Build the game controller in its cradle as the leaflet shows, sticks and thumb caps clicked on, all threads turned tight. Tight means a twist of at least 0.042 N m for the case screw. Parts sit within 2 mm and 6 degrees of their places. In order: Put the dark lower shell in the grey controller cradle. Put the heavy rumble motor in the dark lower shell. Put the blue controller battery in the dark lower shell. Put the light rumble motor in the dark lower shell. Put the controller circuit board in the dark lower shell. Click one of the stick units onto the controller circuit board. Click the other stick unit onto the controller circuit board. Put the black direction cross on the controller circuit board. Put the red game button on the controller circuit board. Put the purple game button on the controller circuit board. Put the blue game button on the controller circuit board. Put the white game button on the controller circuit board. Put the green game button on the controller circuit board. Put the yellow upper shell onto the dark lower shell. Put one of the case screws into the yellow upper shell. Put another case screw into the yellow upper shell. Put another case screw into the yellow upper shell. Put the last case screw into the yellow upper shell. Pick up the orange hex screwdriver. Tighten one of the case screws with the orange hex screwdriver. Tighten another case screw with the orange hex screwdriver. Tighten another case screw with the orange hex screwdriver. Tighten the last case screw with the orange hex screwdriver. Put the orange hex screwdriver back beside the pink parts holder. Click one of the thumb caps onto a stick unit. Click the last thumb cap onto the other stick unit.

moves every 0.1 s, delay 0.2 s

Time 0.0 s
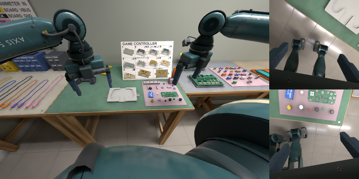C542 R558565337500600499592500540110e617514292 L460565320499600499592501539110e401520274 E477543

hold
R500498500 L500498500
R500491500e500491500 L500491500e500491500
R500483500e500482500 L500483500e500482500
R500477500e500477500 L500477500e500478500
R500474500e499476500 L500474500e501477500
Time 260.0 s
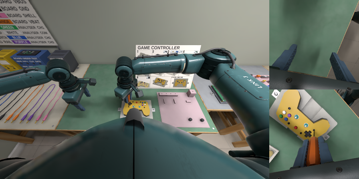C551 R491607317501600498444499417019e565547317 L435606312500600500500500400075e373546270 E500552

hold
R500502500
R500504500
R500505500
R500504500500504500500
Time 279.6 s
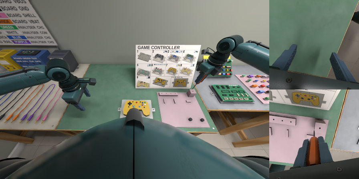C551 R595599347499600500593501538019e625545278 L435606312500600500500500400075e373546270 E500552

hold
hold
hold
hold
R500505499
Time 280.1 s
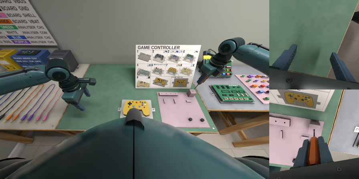C551 R598601348499600501592501539019e626546277 L435606312500600500500500400075e373546270 E500552

R500510498
R500510499
R500506500
R499506500
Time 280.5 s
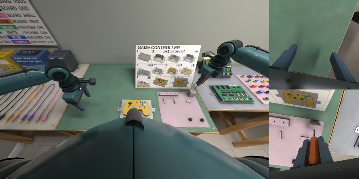C551 R598604347499600501592501539019e626547277 L435606312500600500500500400075e373546270 E500552

R500508500
R500509500
R500508500
hold
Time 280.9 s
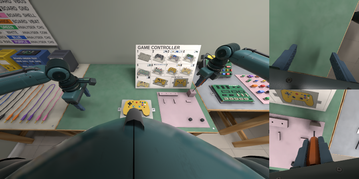C551 R598607347499600501592501539019e626548277 L435606312500600500500500400075e373546270 E500552

R500501500
R500500500
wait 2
R500506500
R500512500
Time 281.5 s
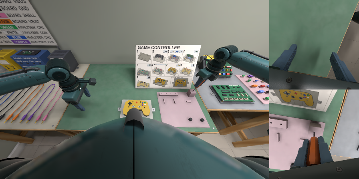C551 R598609347499600501592501539019e626548277 L435606312500600500500500400075e373546270 E500552

R500514500
R500513500
R500511500
R500507500
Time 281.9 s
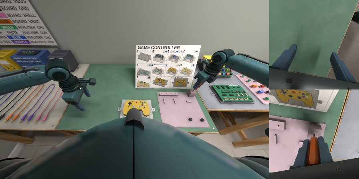C551 R598613347499600501592501539019e625550277 L435606312500600500500500400075e373546270 E500552

hold
R500501500500500500515
hold
hold
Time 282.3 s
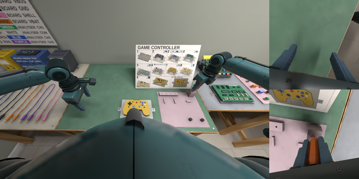C551 R598616347499600501592501539026e625551277 L435606312500600500500500400075e373546270 E500552

hold
hold
hold
R500491500
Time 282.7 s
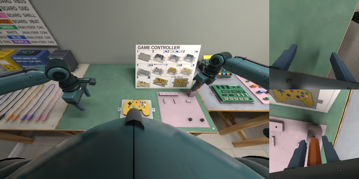C551 R598616347499600501592501539034e625551277 L435606312500600500500500400075e373546270 E500552

R500481500
R500469500
R499461499
R499457497e503485498
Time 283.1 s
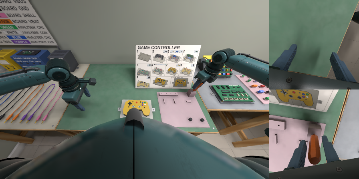C551 R598611347499600501592501539034e625550277 L435606312500600500500500400075e373546270 E500552

R497461493e503484498
R492483479499499500500e507492487
R487507463499498500497
R485521456500498500500
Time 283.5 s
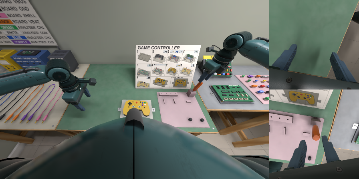C551 R597594345499600501592501539034e627544276 L435606312500600500500500400075e373546270 E500552

R484525456500497500500
R483527457499497500500
R483527457499497500500
R484527457499497500500
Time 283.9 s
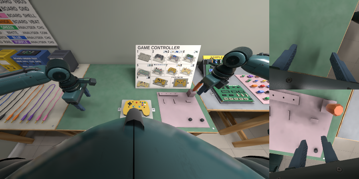C551 R591603326500600501590500543031e632543264 L435606312500600500500500400075e373546270 E500552

R485527458499497500500
R487528465
R490528474
R495524485
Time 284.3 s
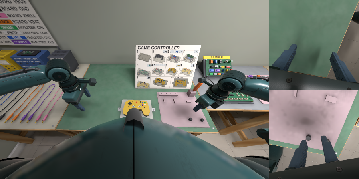C551 R584615307500600500589500546031e634543255 L435606312500600500500500400075e373546270 E500552

R499518495
R500510500
hold
R500500500
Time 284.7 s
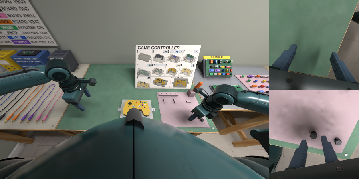C551 R582624301500600499589500546031e634544253 L435606312500600500500500400075e373546270 E500552

hold
hold
R499506500500500500492
R499512500
R499514500
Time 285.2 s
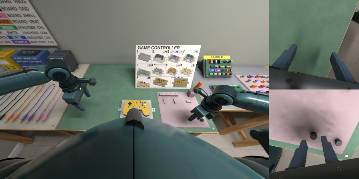C551 R582625301500600499589500546031e634544254 L435606312500600500500500400075e373546270 E500552

R500513500
R500511500
R500509500
hold
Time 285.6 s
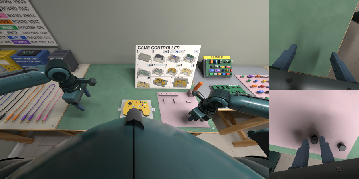C551 R582631301500600499589500546023e634546255 L435606312500600500500500400075e373546270 E500552

hold
R500500500
R500500500500500500485
hold
hold
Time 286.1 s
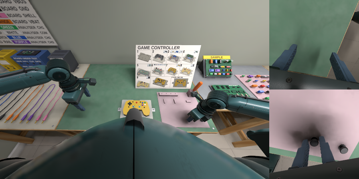C551 R582632301500600499589500546023e633547256 L435606312500600500500500400075e373546270 E500552

hold
hold
hold
R499490500
R495481501
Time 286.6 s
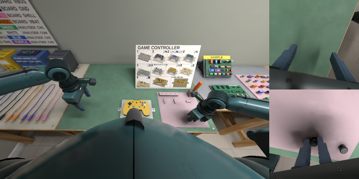C551 R582632301500600499589500546016e633547256 L435606312500600500500500400075e373546270 E500552

R480479505
R463481509e492510529
R451486511
R446492512500499500500
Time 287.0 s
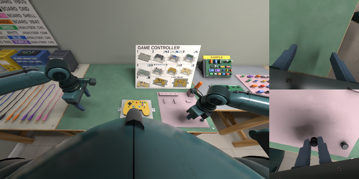C551 R576625303500600499589500546016e633547257 L435606312500600500500500400075e373546270 E500552

R444495512
R444494513
R444494513
R444495512500499501500e456514545
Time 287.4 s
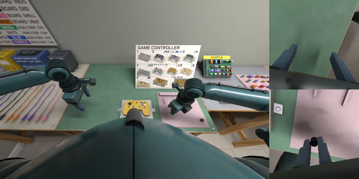C551 R549621308500600499588500547016e619559283 L435606312500600500500500400075e373546270 E500552

R443495512
R443494512
R444494512
R444495512500499500500
